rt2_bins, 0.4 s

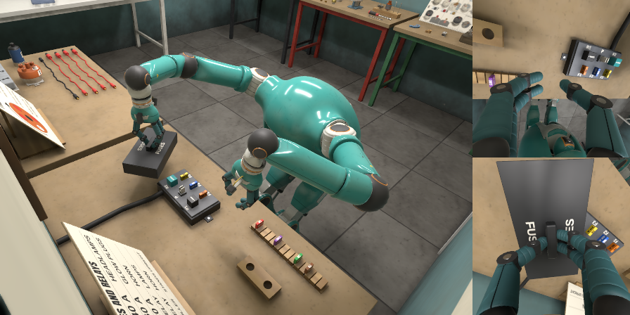R 629 -132 960, -3 5 -100, -72 70 6, 10, tips 0 -13 145, 12 14 146, -12 14 146. L 527 234 968, 8 -25 -96, 28 -92 27, 26, tips 0 22 145, 12 -21 146, -12 -20 146. Base. Camera 906 717 1641, -46 -60 -65, -82 57 6

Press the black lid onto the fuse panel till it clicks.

0 117 167 128 127 128 187 255 128 128 128 128 128 128 128 128 128 128 128 128 128 128 128 203 128 128 128 128 128 128 128 128 128 128 128 128
